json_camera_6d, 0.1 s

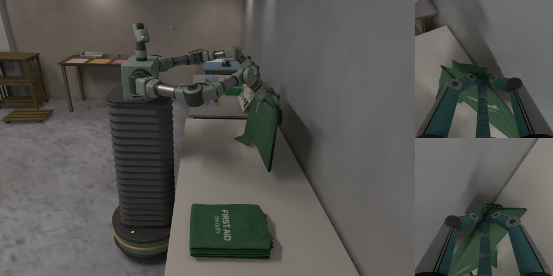R 360 -161 1554, 71 62 32, -70 64 31, 2, tips 0 -10 146, 5 6 144, -6 7 144. L 354 -444 2126, 71 63 32, 70 -64 -31, 2, tips 0 10 146, 6 -7 145, -5 -7 145. Base. Camera 983, 2 -90 -44
{"right": {"position": [0.360, -0.161, 1.554], "rotation": [0.010, 0.446, -0.895, -0.700, 0.642, 0.312], "gripper": 0.002, "thumb": [0.000, -0.010, 0.146], "index": [0.005, 0.006, 0.144], "middle": [-0.006, 0.007, 0.144]}, "left": {"position": [0.354, -0.444, 2.126], "rotation": [-0.010, -0.443, 0.896, 0.702, -0.642, -0.309], "gripper": 0.002, "thumb": [0.000, 0.010, 0.146], "index": [0.006, -0.007, 0.145], "middle": [-0.005, -0.007, 0.145]}, "base": [0.000, 0.000, 0.000]}

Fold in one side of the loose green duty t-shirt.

{"right": {"position": [0.376, -0.180, 1.545], "rotation": [0.010, 0.444, -0.896, -0.641, 0.691, 0.335], "gripper": 0.000, "thumb": [0.000, 0.005, 0.137], "index": [0.001, 0.000, 0.141], "middle": [-0.001, 0.000, 0.141]}, "left": {"position": [0.370, -0.464, 2.117], "rotation": [-0.010, -0.441, 0.897, 0.643, -0.690, -0.332], "gripper": 0.000, "thumb": [0.000, -0.006, 0.138], "index": [0.001, 0.000, 0.141], "middle": [0.000, 0.000, 0.141]}, "base": [0.000, 0.000, 0.000]}
